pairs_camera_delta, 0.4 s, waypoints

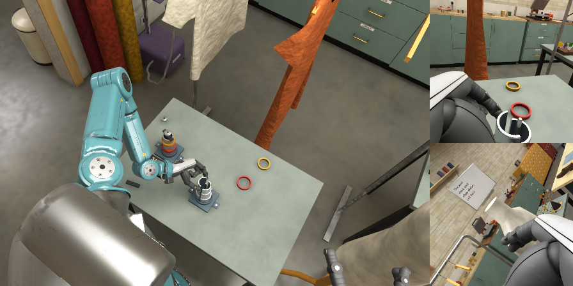R 225 183 495, 20 -85 49, 95 29 11, 96, tips 15 -12 123, 21 106 124, 4 106 125. L -47 140 1188, 57 69 45, -53 72 -45, 20, tips 15 -23 124, 14 -71 125, 6 -45 63. Base. Camera 1247, 8 -48 -87

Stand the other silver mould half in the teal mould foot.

R: position x=+0 y=+0 z=+0 | L: position x=+5 y=+5 z=+3 rotation rx=-0.4 ry=+0.5 rz=+0.3 grip=-15 thumb thumb_x=+3 thumb_y=-27 thumb_z=-8 index index_x=+4 index_y=+26 index_z=-9 middle middle_x=+0 middle_y=+0 middle_z=+0 | base forward=+0 left=+0 turn_left=+0.0
